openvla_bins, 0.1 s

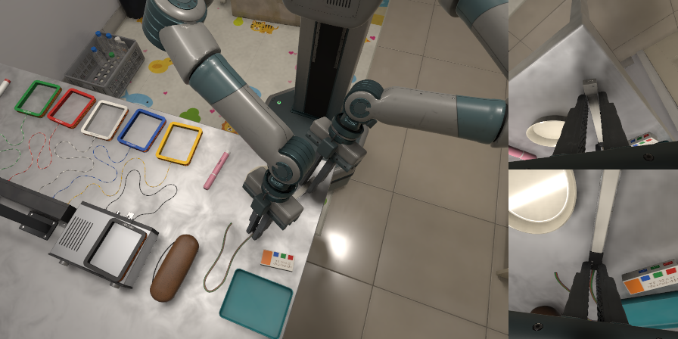R 1 148 783, -26 64 73, 65 67 -35, 10. L 136 37 826, -33 67 66, 66 67 -35, 17. Camera 788, -6 -42 -90

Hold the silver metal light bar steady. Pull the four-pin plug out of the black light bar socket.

127 128 128 128 128 128 1 128 128 128 128 128 128 1
